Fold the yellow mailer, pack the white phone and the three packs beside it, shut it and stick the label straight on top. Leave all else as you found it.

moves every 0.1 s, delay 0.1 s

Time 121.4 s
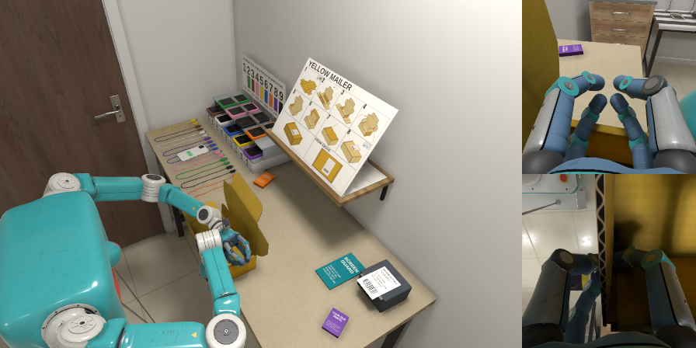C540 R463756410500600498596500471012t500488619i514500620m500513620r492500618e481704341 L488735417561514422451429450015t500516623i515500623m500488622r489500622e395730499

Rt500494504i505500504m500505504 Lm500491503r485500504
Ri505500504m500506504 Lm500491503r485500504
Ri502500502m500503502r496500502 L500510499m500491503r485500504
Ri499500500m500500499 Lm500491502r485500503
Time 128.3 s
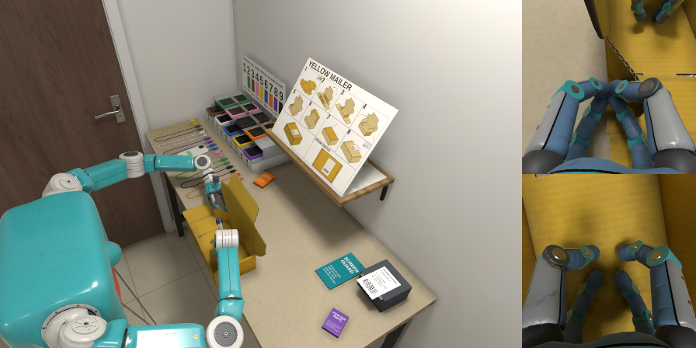C540 R467757445486587548586535464025t500478623i522500623m500517622r483500622e477717347 L462752484538550422452439437007t500510622i509500622m500490622r491500621e369721524

Rm500520506r479500506 L492504467500498500500t500504502m500497501e491502504
Rm500521506r478500506 L499505469500489501500t500506503r496500502
Rm500522506r477500506 L505505474500481501500
Rr476500506 L509503480500477500500t500501500
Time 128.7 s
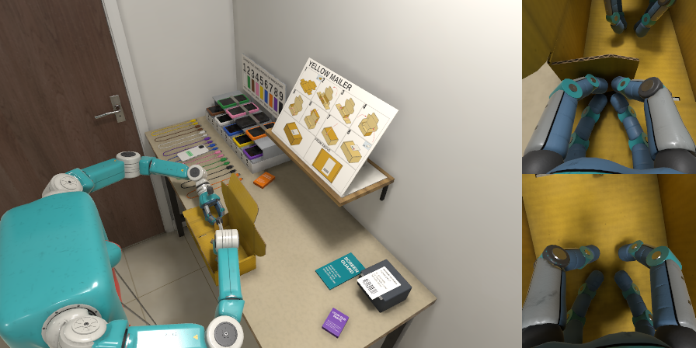C540 R467757445486587548587535464026t500478623i522500623m500518622r482500622e477717347 L462754472548550428462438431014t500514624i511500623m500487623r488500623e365722526

Rm500523505r475500506 L510502485500478500500t500499499i503500500
Rm500524505r474500506 L510501488500480500500i503500501
Rm500525505 L507499494499488500500i503500501
R499510499499500501500m500525505r473500505 L503498498i503500501
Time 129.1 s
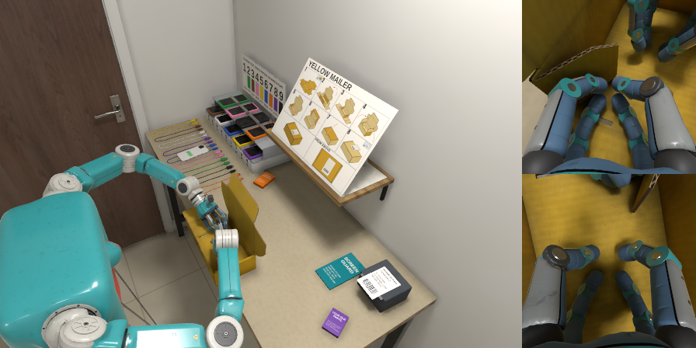C540 R467756445486586548587535464027t500478623i522500623m500519622r482500622e477717347 L465754467566550443480439424013t500513623i512500623m500487623r487500623e365715528

Rm500525505r473500505 L501500501500499500500i503500501
Rm500526505r472500505
Rr472500505 Li503500501
Rr472500505
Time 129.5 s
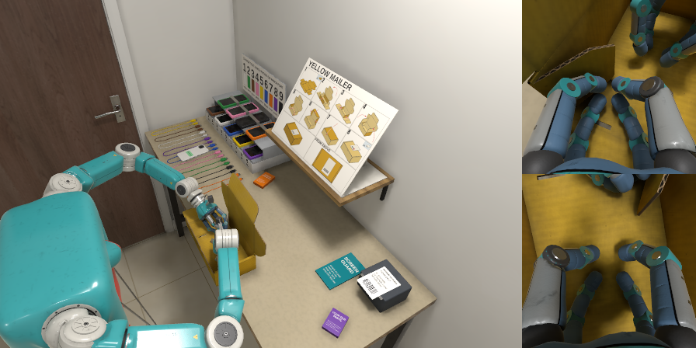C540 R467756445485586548587535464028t500478623i522500623m500520623r480500623e477717347 L465754467566550444481439423013t500513623i513500623m500487623r487500623e365714528

Rm500526505r471500505
hold
Rm500527504
Rr470500504 Li502500501
hold
Rr470500504
L499499503500504500500i502500501
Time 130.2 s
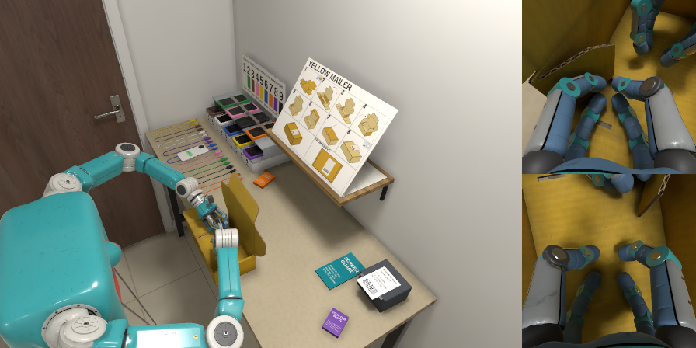C540 R467756445485586549587535464030t500478623i522500623m500522623r479500623e477717347 L465754467566550444481439423013t500513623i513500623m500487623r487500623e365714528

L495498508500512500500e494518496
L492497511500519500500e495523494
L487496513500520500500
Rm500525504 L479494517500516500500
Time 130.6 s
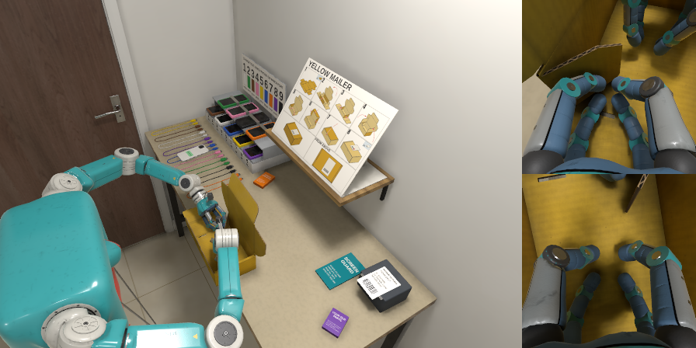C540 R467756445485586549587535464031t500478623i522500623m500523623r478500623e477717347 L462754470554550432467439428013t500513623i514500624m500487623r487500623e363721527

Rm500525505 L469493522500509500500
Rm500524505 L461494525500502500500i499500500
Rr471500505 L457495526500498500500i498500499
L457496525500496500500
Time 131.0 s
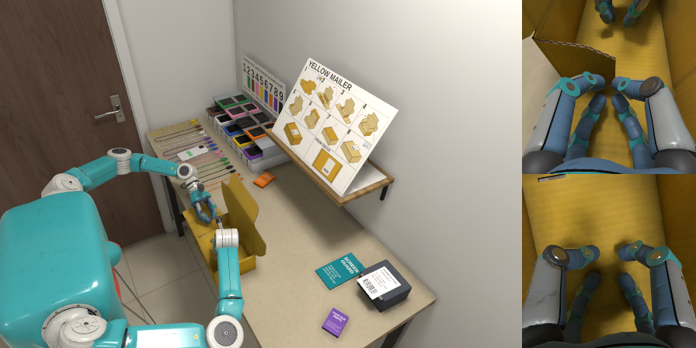C540 R467756445485586549587535464031t500478623i522500623m500523623r477500623e477717347 L448751480547550427460439432013t500513623i515500624m500487623r487500623e348719532

L457497518500495500500
L457497503500494501500
Rr472500504 L457498488499494501500
Rm500523504 L458499477499494500500
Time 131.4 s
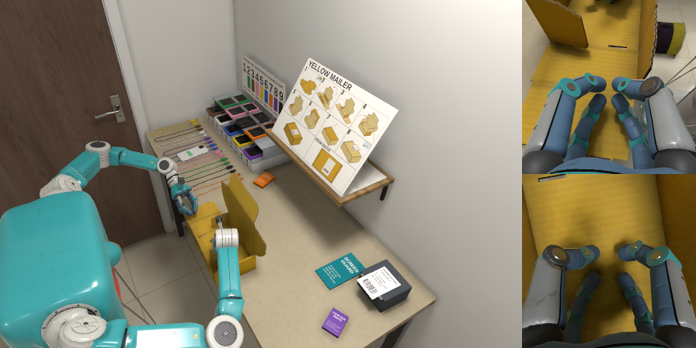C540 R467756445485586549587535464031t500478623i522500623m500523623r477500623e477717347 L429750485553550432466439429013t500513623i513500623m500487623r487500623e327712534

L467500471500495500500e474478499
L489500466500496501500e501486502
R500513498m500522504 L511500468e523500504
L527500479499499500500e534510503
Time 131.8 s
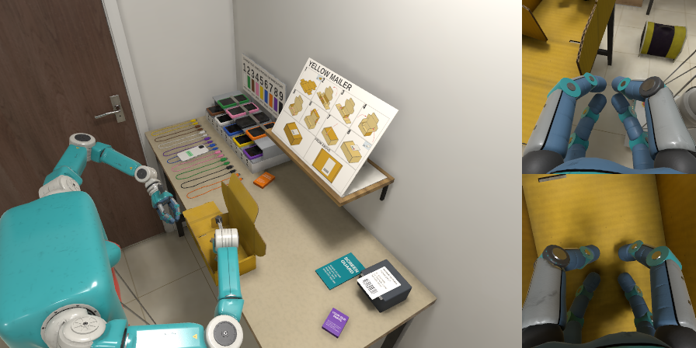C540 R467756445485586549587535464031t500478623i522500623m500523623r477500623e477717347 L419750472558550435471439427013t500513623i513500623m500487623r487500623e325706534

Rr473500504 L534501494500498500500
L537502505500497500500
Rm500521504 L537503508500500500500
L537505504500509500500
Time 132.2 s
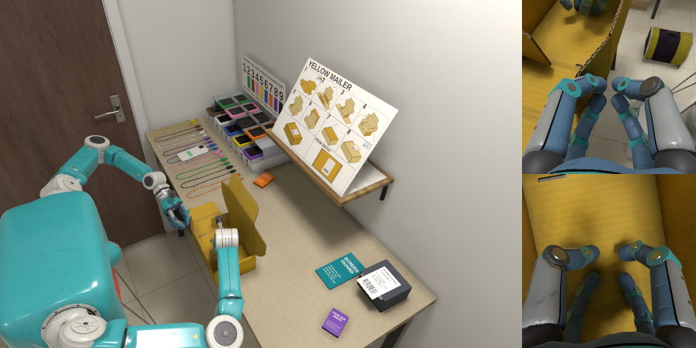C540 R467756445485586549587535464031t500478623i522500623m500523623r477500623e477717347 L433751470559550437473438426013t500513623i512500623m500487623r487500623e338712534

L535505495500517500500i502500501
L530504486500523500500
Rm500520504 L524503479500526499500
L516503474500526499500
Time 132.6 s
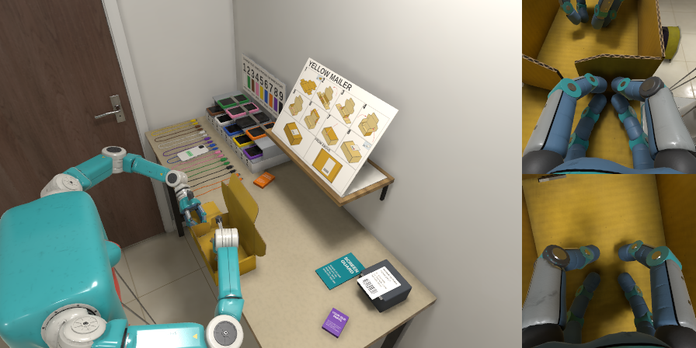C540 R467756445485586548587535464031t500478623i522500623m500523623r477500623e477717347 L446753466540550423454438436012t500513623i513500623m500487623r487500623e358723528

Rr474500504 L509502476500521500500
L504501487500511500500t500501501
hold
Rm500519504 L500500500t500501501
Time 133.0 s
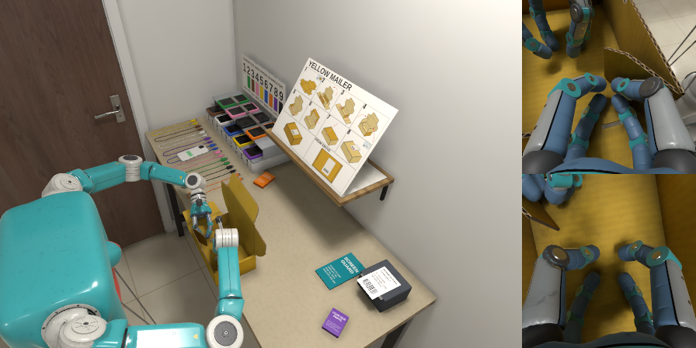C540 R467756445485586549586535464031t500478623i522500623m500523623r477500623e477717347 L449754458520549415439439450012t500512623i513500623m500487623r487500623e368725523

hold
hold
L499499505500496500500t500502501
Rm500518504r475500504 L496498518500485501500
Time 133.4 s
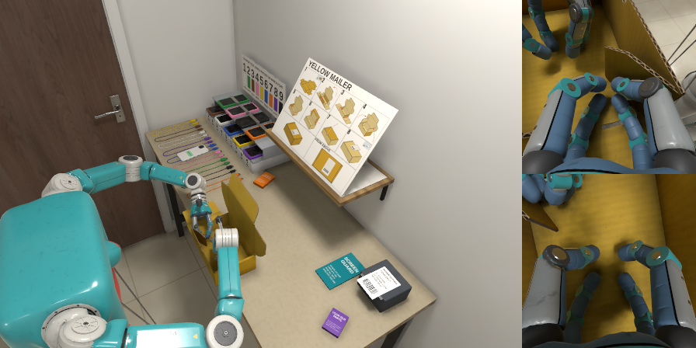C540 R467756445485586548587535464031t500478623i522500623m500523623r477500623e477717347 L449754458521549416440439449012t500513623i513500623m500487623r487500623e366725524

L494496524500480501500
L495497516500487500500
hold
Rm500517504
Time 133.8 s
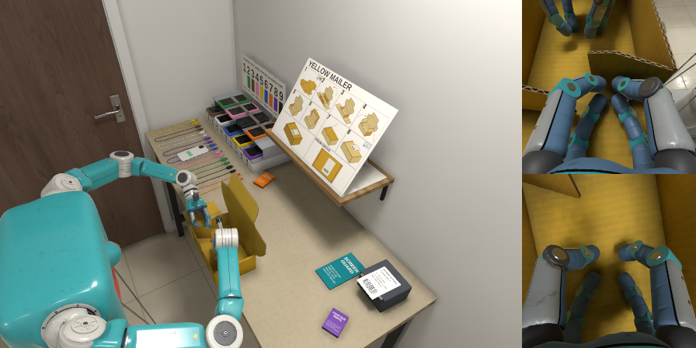C540 R467756445485586548587535464031t500478623i522500623m500523623r477500623e477717347 L447753466538549422452438438013t500514624i513500623m500487623r487500623e357723528

hold
L501499500
hold
Rr476500504 L502500501t500500499
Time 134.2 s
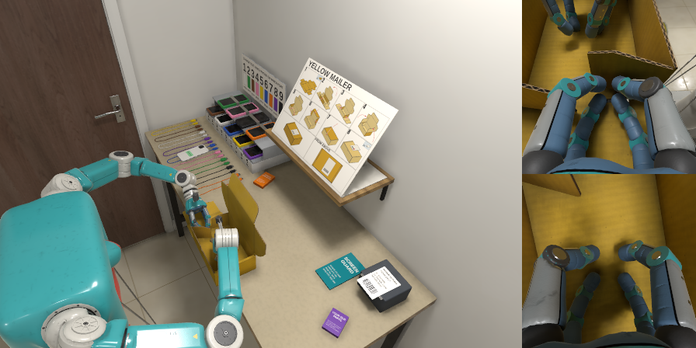C540 R467756445485586548587535464031t500478623i522500623m500523623r477500623e477717347 L447753466538549422451438438013t500514624i513500623m500487623r487500623e357723528

Rm500516504 L503500501
hold
hold
hold
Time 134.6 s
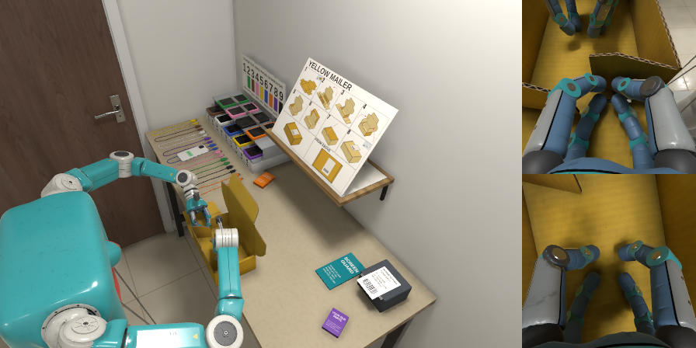C540 R467756445485586548587535464031t500478623i522500623m500523623r477500623e477717347 L448753466538549422451438438013t500513623i513500623m500487623r487500623e358723528

Rm500515504 L496496513500495500500t500508501i507500500m500493500r492500500
L492491526500490500500t500519500i516500500m500484500r484500500
L485488531500489500500t500524500i523500500m500477500r477500500e468482513
Rr477500504 L479487527500491500500t500525500i527500500m500473500r473500500e465481511
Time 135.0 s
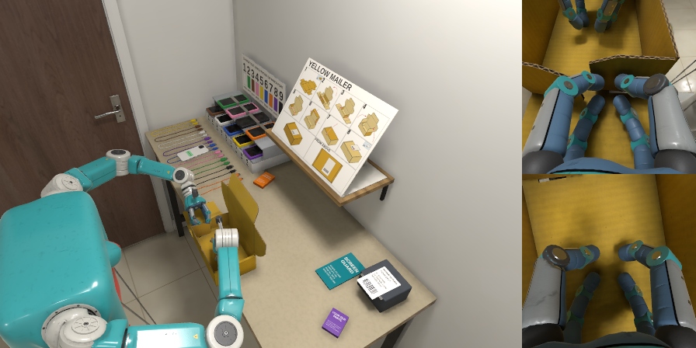C540 R467756445485586548586535464031t500478623i522500623m500523623r477500623e477717347 L446751473545549425457439434033t500525623i522500623m500479623r478500623e349719531

L475486523498492500500t500516500m500480500r480500500
Rm500514504 L473488518496491500500
L473496509490490498500
L474502500483489496500
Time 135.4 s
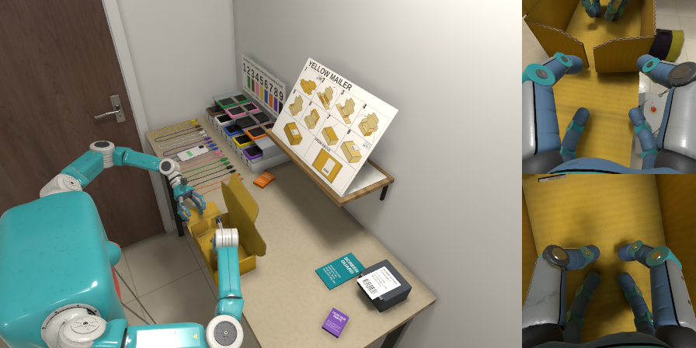C540 R467756445485586548587535464031t500478623i522500623m500523623r477500623e477717347 L435746482555546430466436431075t500545623i544500623m500456623r456500623e332714533

L474506494479488495500
L474507492478488495500
Rm500513504 L474508491478488495500
L474508491478487494500
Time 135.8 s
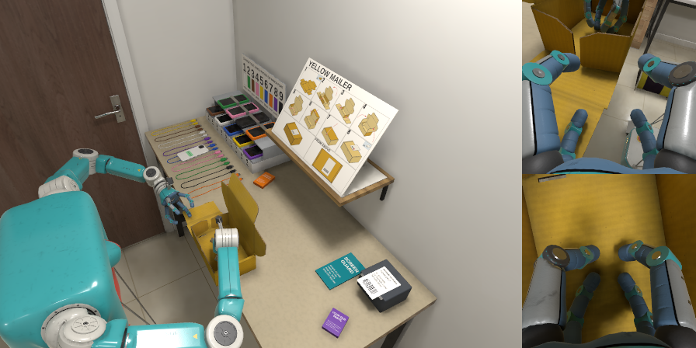C540 R467756445485586548586535464031t500478623i522500623m500523623r477500623e477717347 L424748480570520431472419448076t500545623i545500623m500455623r455500623e313727526

Rr478500504 L474509491478487495500
L476509492479488495500
L482515494484491496500
Rm500512504 L489522496489494497500
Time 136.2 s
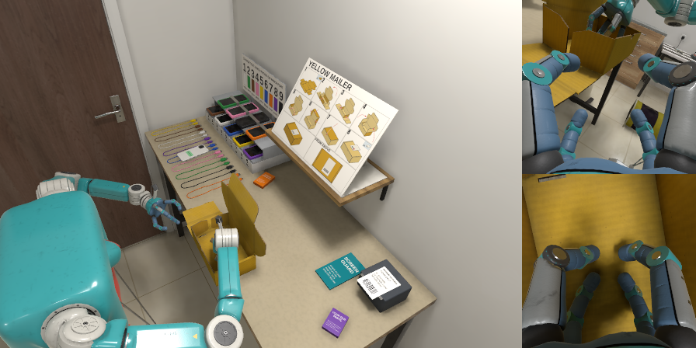C540 R467756445485586549587535464031t500478623i522500623m500523624r477500623e477717347 L413752477582495443473409469076t500545623i545500623m500455623r455500623e297744507

L496528499
L501532501
L505530503500500500500e509514492
L508526504e511512495
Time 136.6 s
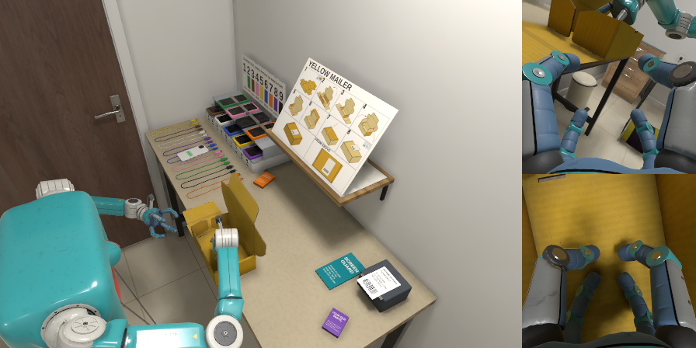C540 R467756445485586549587535464031t500478623i522500623m500523624r477500623e477717347 L411764477584489447472407475076t500545623i545500623m500455623r455500623e297752499

Rr479500504 L512517506e514510499
Rm500511503 L516509508e516507503
L518504509e518505506
L518501510e517503507
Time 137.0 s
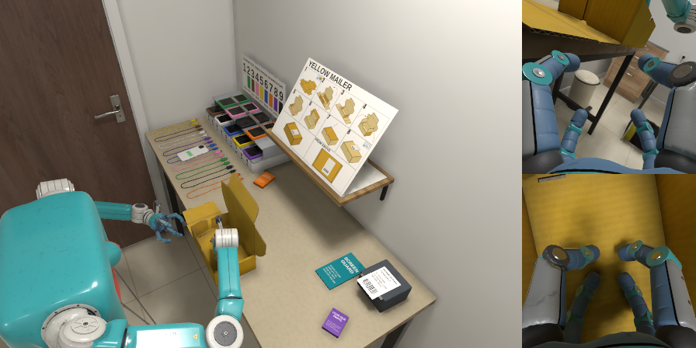C540 R467756445486586549586535464031t500478623i522500623m500523624r477500623e477717347 L417770479584489447472407475076t500545623i545500623m500455623r455500623e304755499

L512499507e511502505
L505499503e504501502
Rm500510503
hold
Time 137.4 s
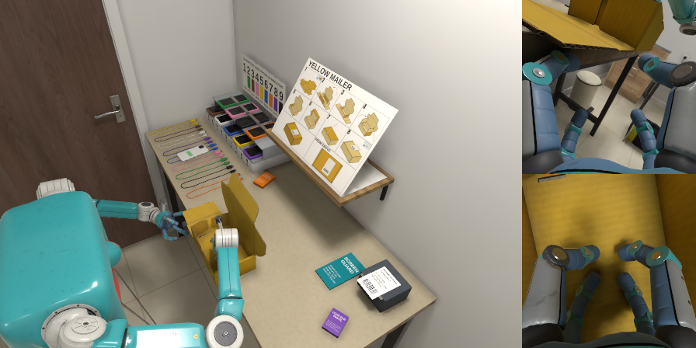C540 R467756445485586549586535464031t500478623i522500623m500523623r477500623e477717347 L421771481584489447472407475076t500545623i545500623m500455623r455500623e307756501

hold
Rr480500504
hold
L500500501
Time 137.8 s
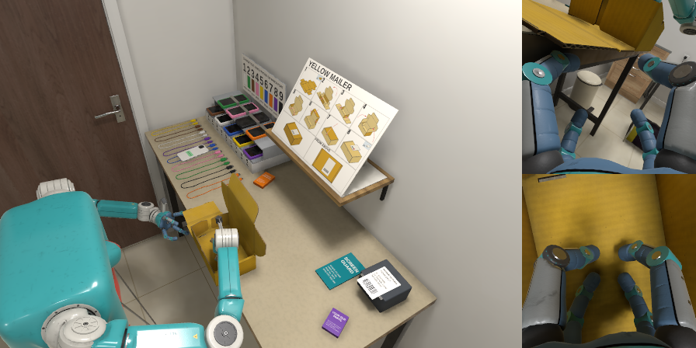C540 R467756445485586549586535464031t500478623i522500623m500523623r477500623e477717347 L421771481584489447472407475076t500545623i545500623m500455623r455500623e307756501

Rm500509503
hold
hold
L501488499
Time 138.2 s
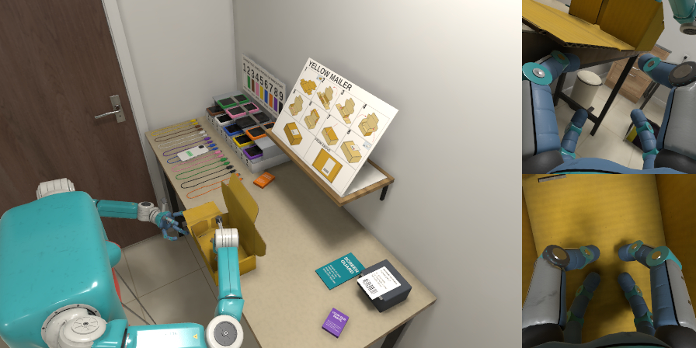C540 R467756445485586549586535464031t500478623i522500623m500523623r477500623e477717347 L420771482584489447472407475076t500545623i545500623m500455623r455500623e306756501

L501476499501501500500
Rm500508503r481500505 L501468499502503500500
L502466498503504500500
L503470497506504498500
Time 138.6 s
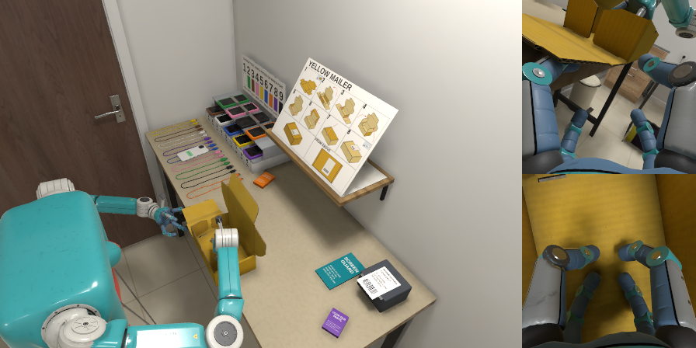C540 R467756445485586549586535464031t500478623i522500623m500523623r477500623e477717347 L421761481582490444471408474077t500545623i545500623m500455623r455500623e306750507

L505475497509505496500
L508480496512505493500
L509484495514505491500e513493512
Rr481500504 L509486494515505490500
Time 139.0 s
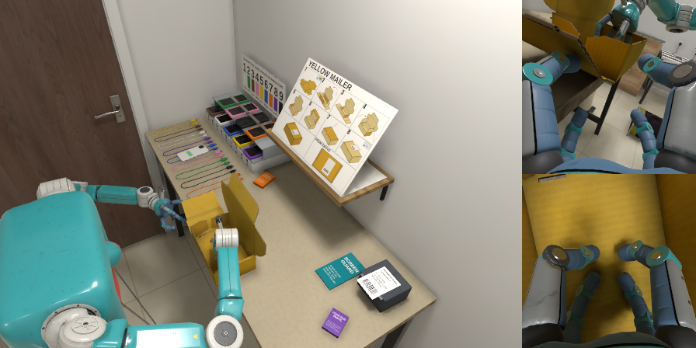C540 R467756445485586548586535464031t500478623i522500623m500523624r478500623e477717347 L423751480578493438463415463077t500545623i544500623m500455623r455500623e310746513

Rm500507502 L510486493515505491500i502500500
L514483489512507495500
L517481485509508499500
L520482483507508501500i502500500
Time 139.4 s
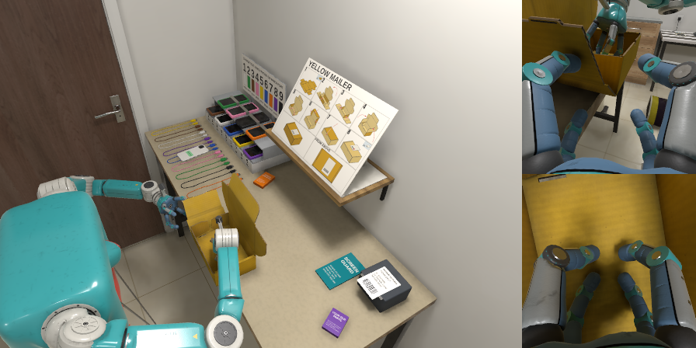C540 R467756445485586548586535464031t500478623i522500623m500523623r478500623e477717347 L428744475571499430451428451076t500545623i544500623m500455623r455500623e319741519

Rr482500504 L523485483506507503500i502500500
Rm500506502 L524489484506506504500
L523492486508504505500
L519494489512502507500
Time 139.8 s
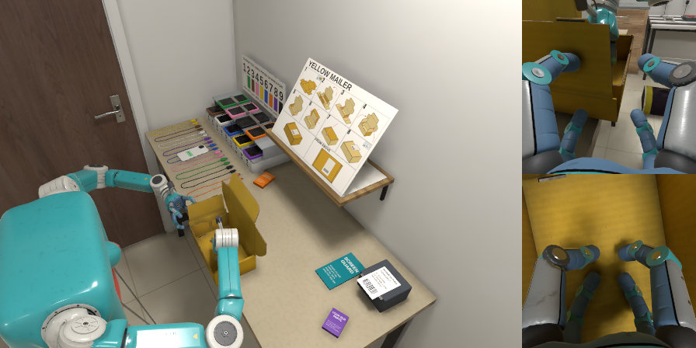C540 R467756445485586548586535464031t500478623i522500623m500523623r477500623e477717347 L437739468564508423449431450076t500545623i545500623m500455623r455500623e333733526

L515496491515500508500
L511498494516499509500
Rm500505503 L508498495516499509500
Rr482500505 L505499495517499509500
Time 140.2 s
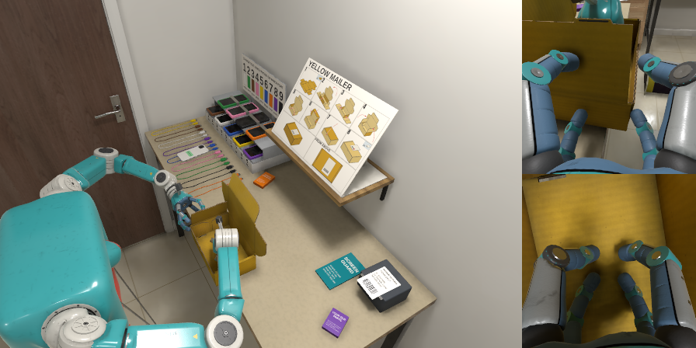C540 R467756445485586548586535464031t500478623i522500623m500523623r477500623e477717347 L442738464561532428456438435076t500545623i546500623m500455623r455500623e345713534

L503500494517499509500e524448505
L503502494517499508500i500500501e525456500
L503503493517498507500r501500500
Rm500505502r483500504 L502505493517497506500
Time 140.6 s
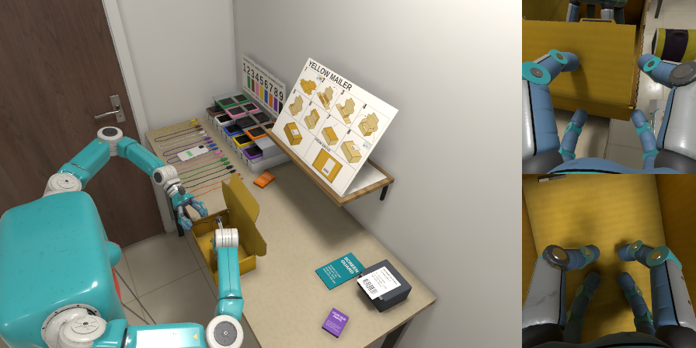C540 R467756445485586548586535464031t500478623i522500623m500523624r478500623e477717347 L444739462558555440464452420076t500545623i546500623m500455623r454500623e354694534

L502507493518496506500
Rm500504502 L502509493518497507500i498500500
L502511495517499508500
L502512496517499508500i496500500
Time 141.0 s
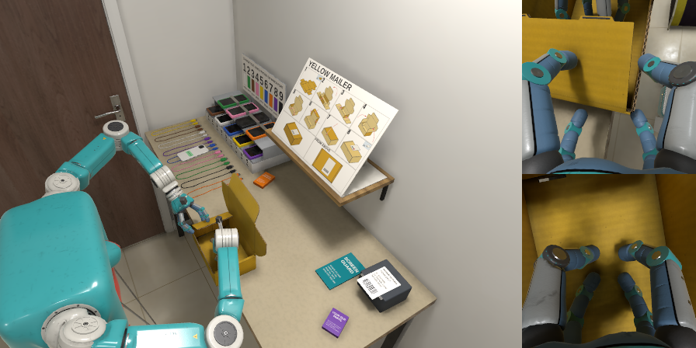C540 R467756445485586548586535464031t500478623i522500623m500523624r478500623e477717347 L444742460555573460472471409076t500545623i548500624m500455623r455500623e364690531

L501514498518499507500i495500500
L500515500518498505500i494500500
L499514501517497503500t500497500i495500500m500505500r505500500e525498487
L499508501511498501500t500493499i490500499m500510499r510500499e517496490
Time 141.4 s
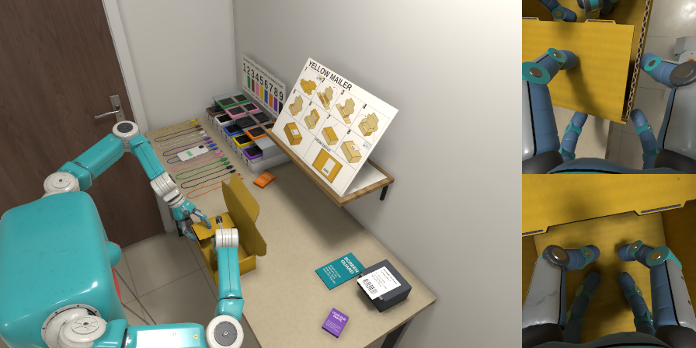C540 R467756445485586548586535464030t500478623i522500623m500522624r478500623e477717347 L444748460550584482476493403078t500546623i549500623m500455623r455500623e375689527

L500503500e506498497
Rm500504501 L500501501501500501500t500492499i489500499m500508499r508500499
Rr483500504 L501501501t500494500i491500500m500503500r505500500
Lt500496500i494500500m500499500r502500500
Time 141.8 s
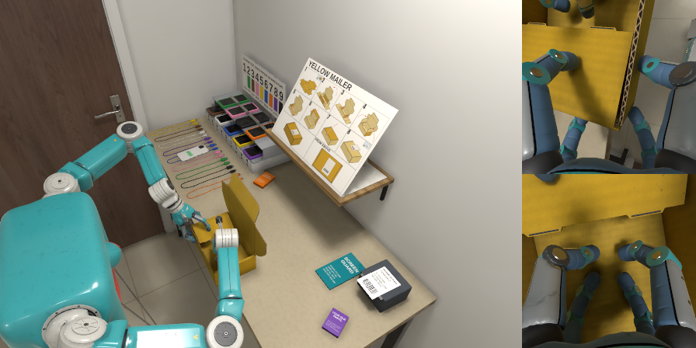C540 R467756445485586548586535464030t500478623i522500623m500522623r478500623e478718347 L444749460550586488477500403065t500543623i547500623m500465622r462500623e377688526

Lt500498500i496500500m500497501r501500500
Rm500504502 L501501501t500496500i493500500m500499501r503500500
L501503500502499502500t500494500i490500499m500503500r506500499
L500506498504499503500
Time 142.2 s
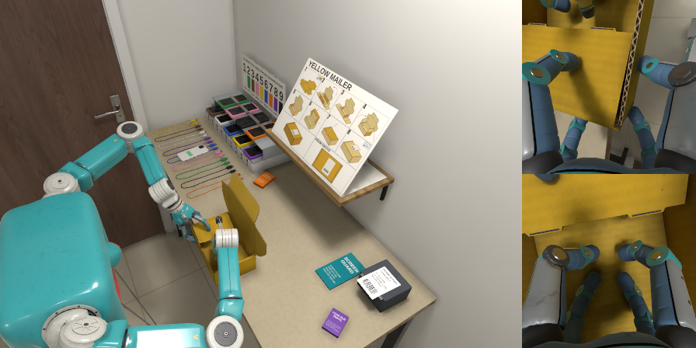C540 R467756445485586548586535464030t500478623i522500623m500522623r478500623e477718347 L444749460550586489477501403066t500543623i546500623m500463623r462500623e378688525

L500508496505500503500r505500499
Rr482500505 L500508497505500504500
L500508498505500505500i491500500
L499508499505500507500
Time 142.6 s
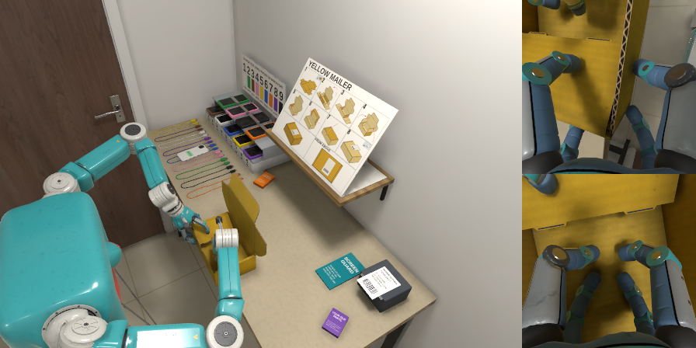C540 R467756445485586548586535464030t500478623i522500623m500522623r478500623e477718347 L443751459546588496477507403058t500538623i543500622m500467622r465500622e383688522

L499508500505501508500i494500500
L499507501505501508500t500493499i490500499m500507499r507500499
L499506502504501509500i490500499
L498506502503501510500t500494499i490500499m500507499r506500499
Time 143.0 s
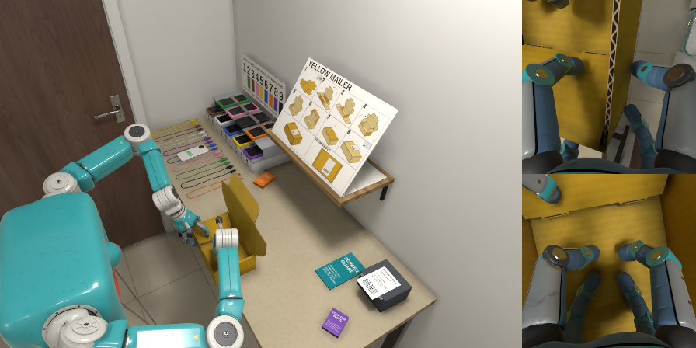C540 R467756445485586548586535464030t500478623i522500623m500522623r478500623e477718347 L442755459537593503475513404051t500534622i539500623m500469622r469500622e387687519

L498504501503501509500t500495499i489500499m500506499r506500499
Rm500505503 L498503501502501508500t500494499i489500498m500507498r507500499
Rr481500505 L498501501501500506500t500493499i488500498m500508498r508500499
L498500502501500504500t500493499i488500497m500509498r508500498
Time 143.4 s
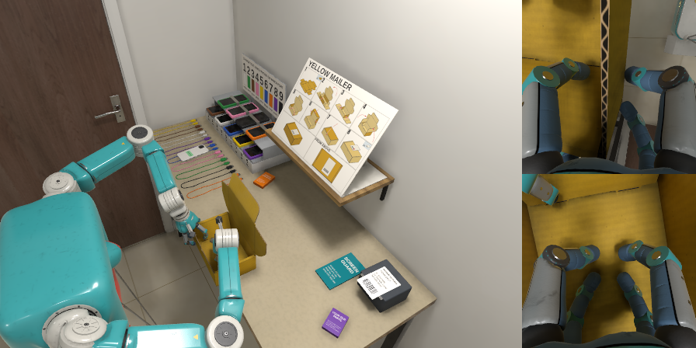C540 R467756445485586548586535464030t500478623i522500623m500522623r478500623e477718347 L441756460525597506472513405038t500527621i531500622m500476621r476500621e390686517

L498499501501500504500t500493499i487500497m500510498r509500498
L497499502500500504500t500493498i483500495m500510497r509500497
Rr481500505 L497500502500500504500i480500494m500510496r509500497
L496500502501500504500t500495498i478500492m500511495
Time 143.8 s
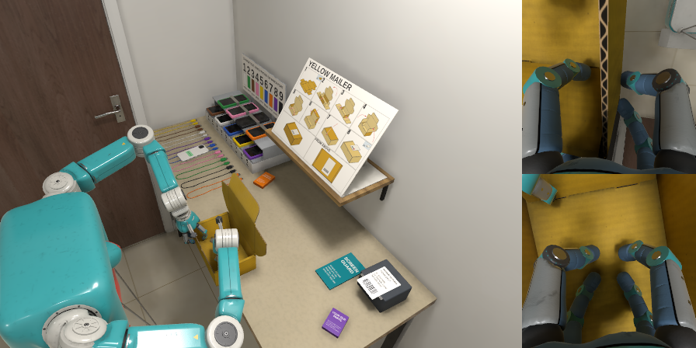C540 R467756445485586548586535464029t500478623i522500623m500521623r478500623e477718347 L440756460521598506471512405028t500522621i533500623m500480621r482500620e390686516

L496500502501500504500t500495498i475500491m501511495r508500496
Rm500506502 L496500503501499504500t500495498i473500490m501511495r509500496
Lt500495498i471500488m501512494r509500495
Li469500487m502512494r509500496
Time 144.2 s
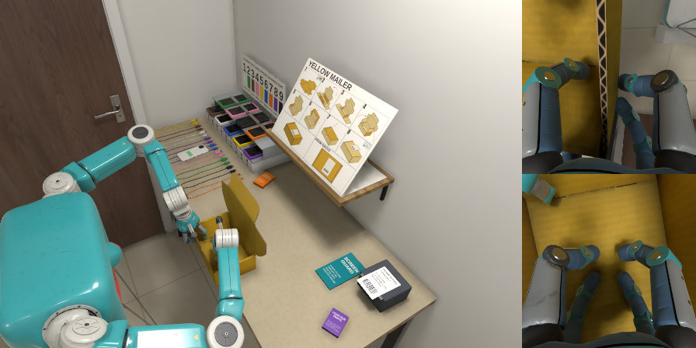C540 R467756445485586548586535464029t500478623i522500623m500521623r478500623e477718347 L440756460517598507471512405023t500519620i534500623m500483620r484500619e391685515

Lt500495498i467500485m502513493r510500495
Lt500494497i466500484m503514492r511500494
Li465500483m503515492r512500494
L497501502t501493497i464499482m504516491r512499493
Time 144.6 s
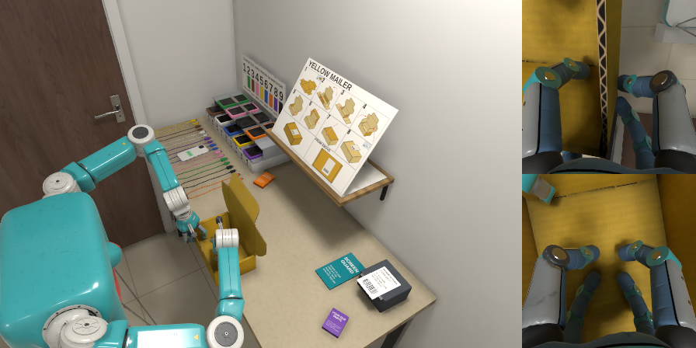C540 R467756445485586548586535464030t500478623i522500623m500522623r478500623e477718347 L440756460517598507471512405021t500518620i534500623m500483620r485500619e391685516

Rm500507502r480500505 L497501502500495502500t501493496i463499481m504517490r513499492
L497501502500488502500t501492496i462499480m504518489r514499492
L497501502500484502500t501492496i462499479m505518489r514499492
L498501502501482501500t501492496i467499481m505518488r513499492
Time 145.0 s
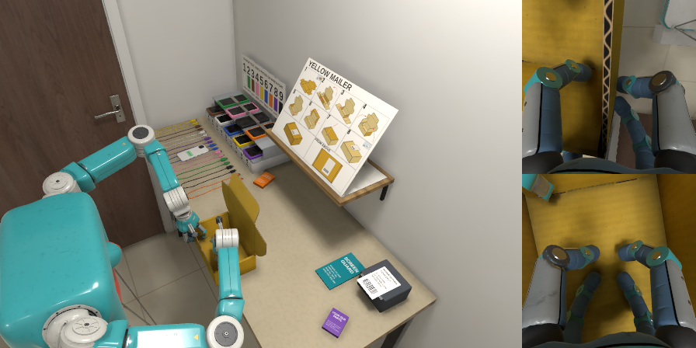C540 R467756445485586548586535464030t500478623i522500623m500522623r478500623e477718347 L439756460515598509480512403015t500515618i520500619m500487618r489500617e392685515

L501499502501482500500t500487494i481500491m500520488r518500489
L501499503500482500500i480500490m500521487r518500489
L502499503500482500500t500487493i478500488m500522486r518500488
L503500504501482500500i477500487
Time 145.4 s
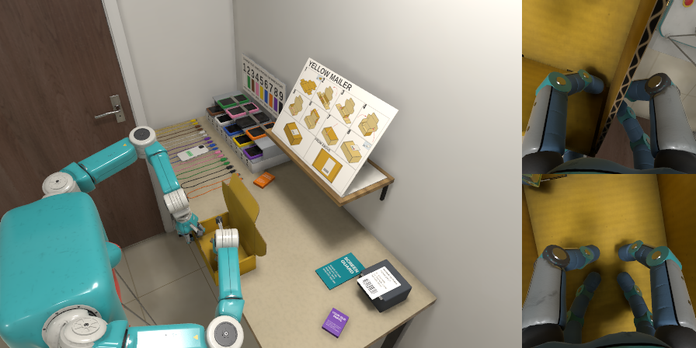C540 R467756445485586549586535464030t500478623i522500623m500522623r478500623e477718347 L438756459512599511503511401010t500511618i517500618m500488618r494500616e393686513

L503500505501485500500r515500489
Rr479500505 Li476500486m500523484r512500491
hold
hold
